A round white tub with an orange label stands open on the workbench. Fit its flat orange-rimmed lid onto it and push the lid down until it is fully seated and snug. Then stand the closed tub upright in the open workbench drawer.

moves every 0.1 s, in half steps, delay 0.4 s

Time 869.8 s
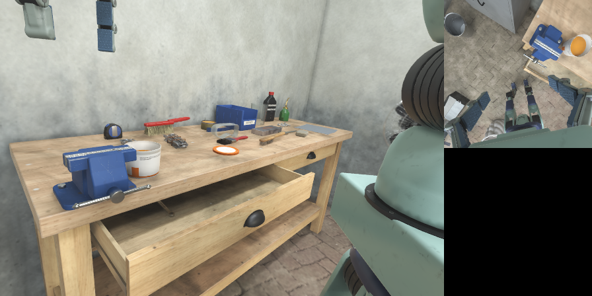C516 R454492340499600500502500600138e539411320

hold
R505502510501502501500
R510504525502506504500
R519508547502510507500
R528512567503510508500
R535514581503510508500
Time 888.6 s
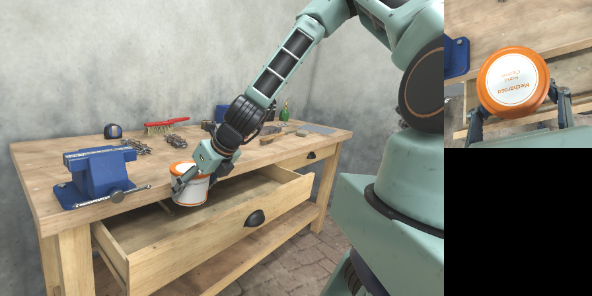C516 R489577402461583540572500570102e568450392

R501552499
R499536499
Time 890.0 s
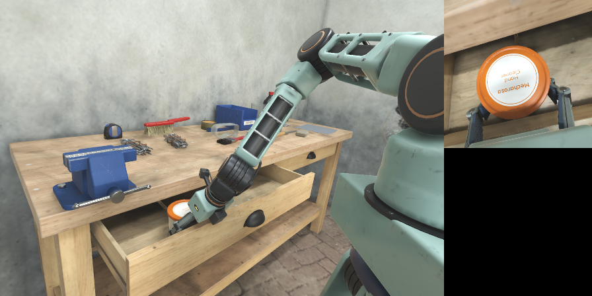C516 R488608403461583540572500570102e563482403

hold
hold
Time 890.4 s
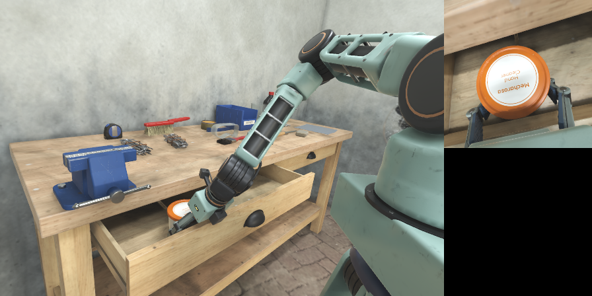C516 R488608403461583540572500570102e563482403

R500498500
R501484499
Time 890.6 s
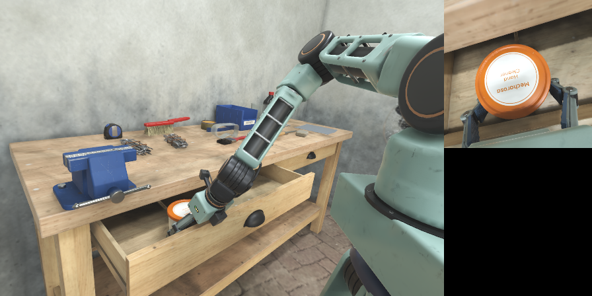C516 R488609403461583540572500570126e563483403

R503468497
R505448494
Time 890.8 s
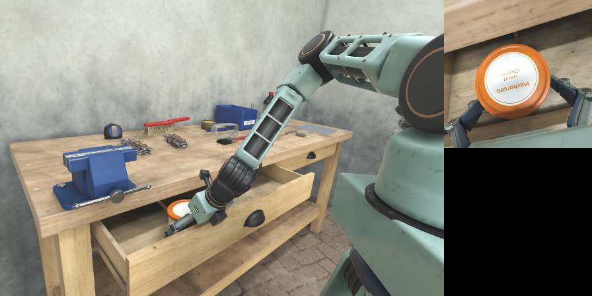C516 R488609403461583540572500570138e563483403

R508434491e515436487
R512420490e519422479
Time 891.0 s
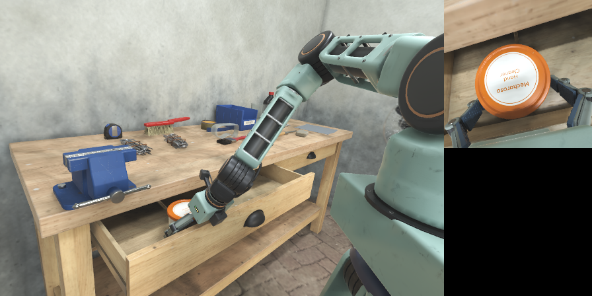C516 R488609403461583540572500570138e563483403

R514410488e517408470
R513406485e518400460
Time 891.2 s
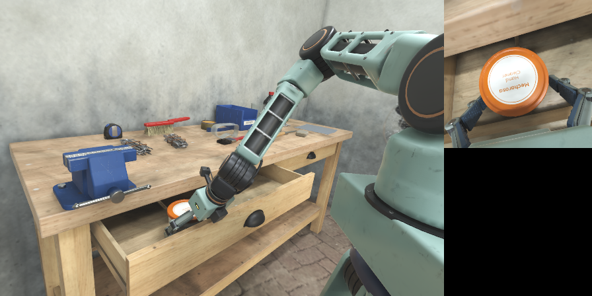C516 R489606403461583540571500570138e563479403

R515408484e519402452
R515418484e519410450
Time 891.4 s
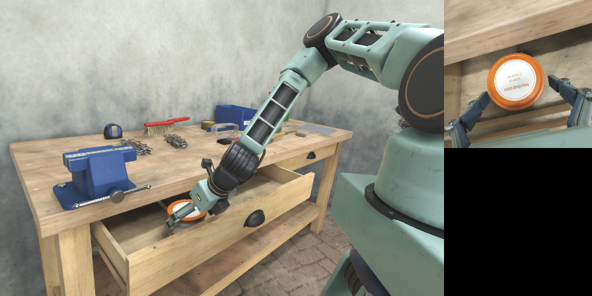C516 R489598402461583540572500570138e565472401

R512432487e515424451
R511448491
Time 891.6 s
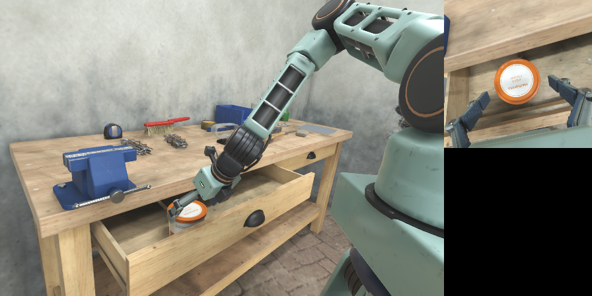C516 R491589401461583540572500570138e567462398

R505466494
R503484497
